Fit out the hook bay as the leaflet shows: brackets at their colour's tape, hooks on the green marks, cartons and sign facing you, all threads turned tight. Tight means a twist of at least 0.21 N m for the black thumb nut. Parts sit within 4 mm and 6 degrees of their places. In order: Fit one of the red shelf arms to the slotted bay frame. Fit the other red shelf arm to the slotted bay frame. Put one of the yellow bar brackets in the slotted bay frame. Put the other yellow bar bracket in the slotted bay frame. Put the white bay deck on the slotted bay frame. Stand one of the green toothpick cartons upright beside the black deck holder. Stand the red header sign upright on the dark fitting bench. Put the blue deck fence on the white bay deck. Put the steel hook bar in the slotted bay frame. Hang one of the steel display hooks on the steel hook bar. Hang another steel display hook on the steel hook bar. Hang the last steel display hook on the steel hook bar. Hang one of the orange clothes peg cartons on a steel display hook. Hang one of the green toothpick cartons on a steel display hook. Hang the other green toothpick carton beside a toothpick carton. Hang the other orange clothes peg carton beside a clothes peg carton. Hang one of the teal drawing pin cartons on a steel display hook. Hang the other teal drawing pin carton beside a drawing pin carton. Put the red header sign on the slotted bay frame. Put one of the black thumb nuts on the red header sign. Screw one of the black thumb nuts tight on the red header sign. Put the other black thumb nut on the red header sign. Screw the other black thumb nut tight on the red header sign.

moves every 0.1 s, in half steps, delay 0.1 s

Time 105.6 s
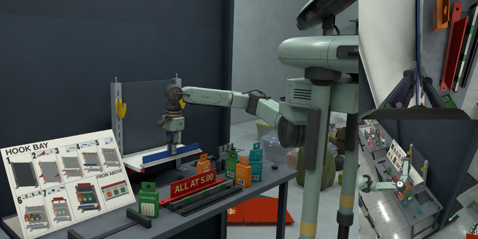C511 R494607614498600501569502427003e584558622

hold
hold
hold
hold
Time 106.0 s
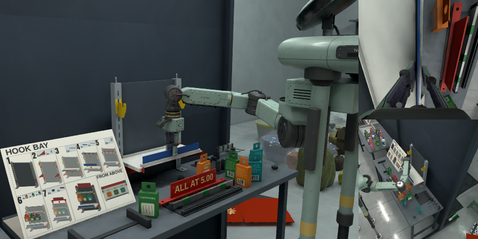C511 R494608614499600501569501427020e584558622

hold
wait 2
R500472498
R505448495498500500503
R524440483496500503500
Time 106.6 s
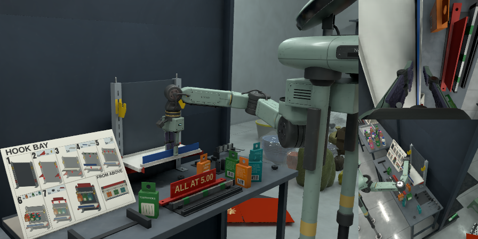C511 R494606614499600501569501427024e583557621

R546454466495500505500
R566480449491500509500e574516508
R577506439486500514500
R576536435482500517500
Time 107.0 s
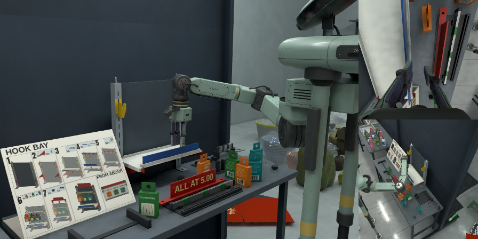C511 R500596609496600498569501427027e593555622

R569558440480500517500
R563574441480500517500
R557576446480500517500
R556580448482500515500
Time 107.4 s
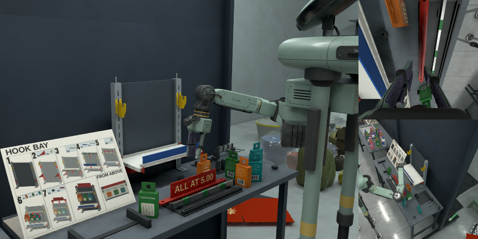C511 R518607594482597485569501427027e614570622

R552578453485500512500
R537560463491500507500
R521540475494500503500
R508520487
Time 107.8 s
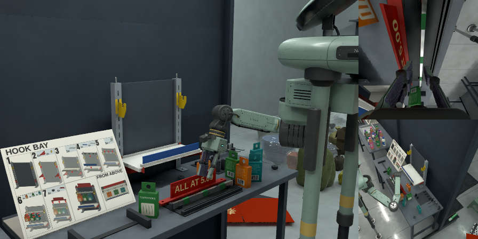C511 R528623584473593475568500427027e631587615

R503506496
R502500500
hold
hold
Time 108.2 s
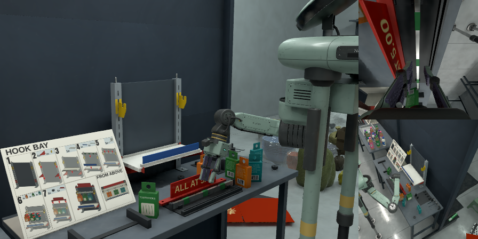C511 R529625583473593474568499427027e633589613

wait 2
R494518497
R489534491
R486540488502500502500e489530495
R489538489e491526495
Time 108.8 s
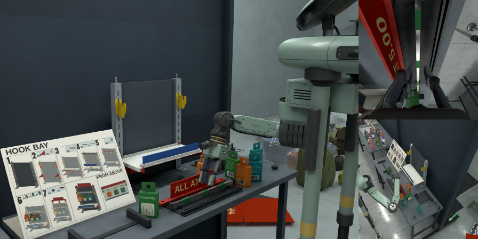C511 R528629582473593474568499427027e632590613

R491534491
R493526495
R496514497
R498504498
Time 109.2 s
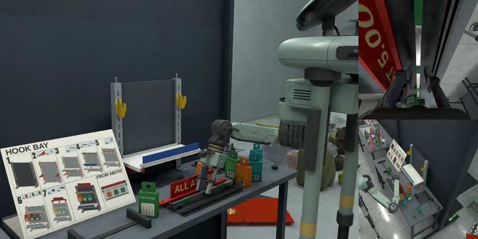C511 R526636580473593475568500427027e630595613

hold
hold
R500500500500500500473
hold
hold
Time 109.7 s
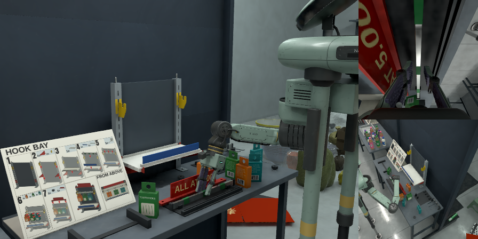C511 R526637580473593475568500427025e630595613

hold
hold
hold
hold
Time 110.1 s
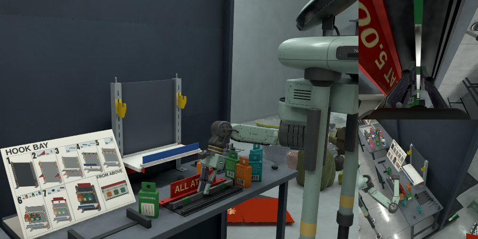C511 R526637580473593475568500427010e630595613

hold
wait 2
R498470502
R495438507
R484414516
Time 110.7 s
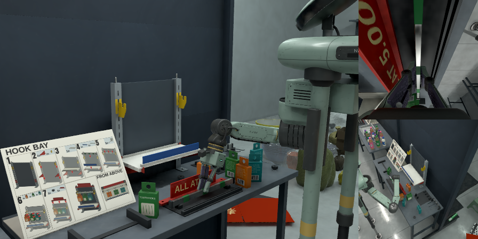C511 R526635580473593475568500427009e630594613

R475406525
R468402532
R466400535
R466404535
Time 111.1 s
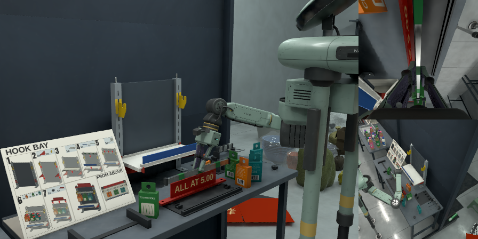C511 R520612586473593475568500427009e623582618

R465402537
R465402539
R465404537
R465408537e454450506
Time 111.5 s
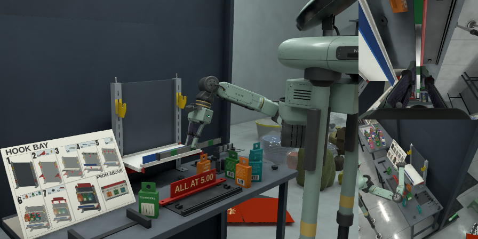C511 R513591594473593475569500427009e614569622

R463406539
R461406541
R459410544
R454416548
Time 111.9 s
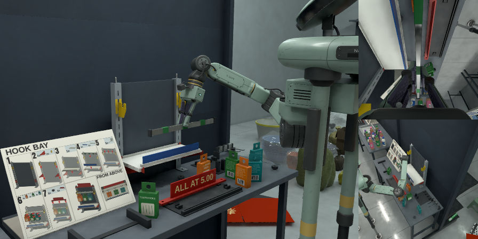C511 R505571602473593474569500427009e603557622

R447422553500502500500e442432486
R443430558e443426479
R442438562e434438476
R436442567
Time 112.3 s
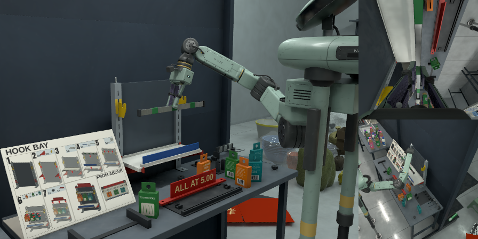C511 R493555614473593474569499427009e590543620

R437452569
R438460567
R443472560
R456488548
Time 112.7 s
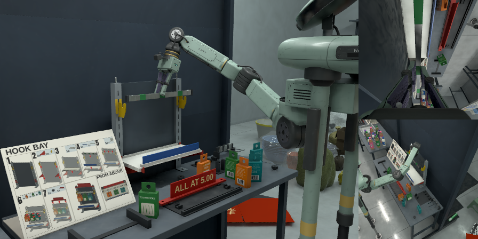C511 R480545628473592473569499427009e570534612

R468506534
R483512520
R493508511
hold
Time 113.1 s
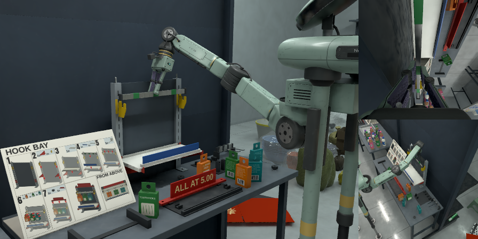C511 R474545634473593474568500427009e556531604

hold
hold
hold
hold
R502508498
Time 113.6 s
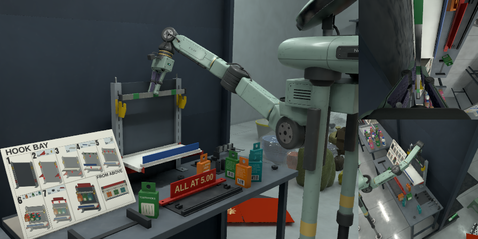C511 R474546635473593474568500427009e556531604

R501516496500498500500
R500518498
R500516500
R500516500
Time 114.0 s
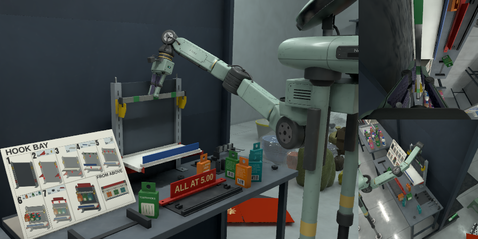C511 R474549634473593474569500427009e558533607

R502518500
R500518500
R500514500
R500508500
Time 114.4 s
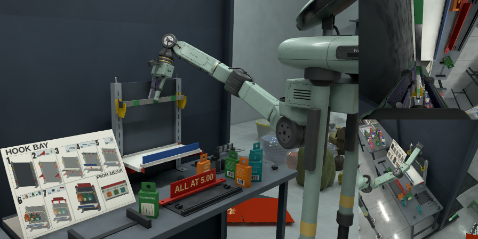C511 R474553634473593474569500427009e561535609

hold
hold
R500504500500500500516
hold
hold
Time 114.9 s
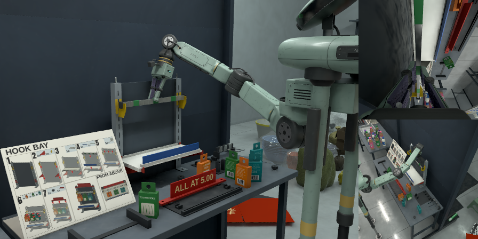C511 R474553634473593475569500427009e561536609

hold
hold
hold
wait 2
R502476500
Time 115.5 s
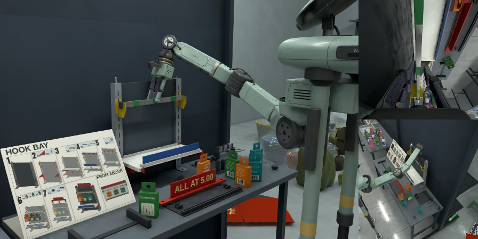C511 R474553634473593475569500427026e562536610

R508456499502498500500
R530452496506490501500
R558468496510480503500
R582488497515472504500
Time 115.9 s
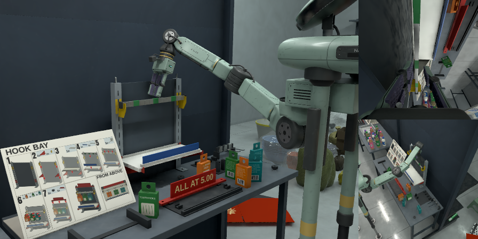C511 R477546634473593475571502430026e562532608

R594510496517466504500
R594532498519460504500
R587552503521456503500
R578568508522454501500e597526519
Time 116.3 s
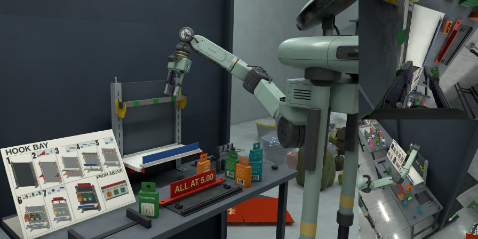C511 R493546633475595481583511446026e583535616

R569580515522450499500e584528513
R556584525522450499500e566532509
R547590536522450499500e559524504
R540588545522450497500e549522502
